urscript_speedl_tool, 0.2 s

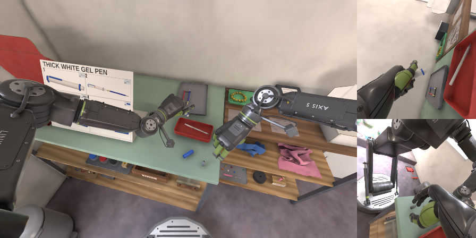R 160 471 250, -9 100 0, -80 -7 -59, 24, tips 15 27 124, 24 66 126, 6 66 125, -10 40 66, -21 39 60. L 2 473 488, 12 63 77, -76 56 -34, 0, tips 54 -100 78, 23 -46 56, 5 -44 52, -12 -42 47, -30 -42 45. Base. Head 0 49. Camera 571, 0 76 66, 100 0 0

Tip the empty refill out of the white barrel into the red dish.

speedl(in_tool([0.000, 0.000, 0.000, 0.00, 0.00, 0.00]), a=5) # right
rq_move(190) # right
set_thumb([0.000, 0.000, 0.000]) # right
set_index([0.000, 0.000, 0.000]) # right
set_middle([0.000, 0.000, 0.000]) # right
set_ring([0.000, 0.000, 0.000]) # right
set_little([0.000, 0.000, 0.000]) # right
speedl(in_tool([-0.027, -0.012, -0.018, -0.03, -0.04, 0.06]), a=5) # left
rq_move(255) # left
set_thumb([0.000, 0.000, 0.000]) # left
set_index([0.000, 0.000, 0.000]) # left
set_middle([0.000, 0.000, 0.000]) # left
set_ring([0.000, 0.000, 0.000]) # left
set_little([0.000, 0.000, 0.000]) # left
set_base([0.000, 0.000, 0.00])
set_head([0.00, 0.00])
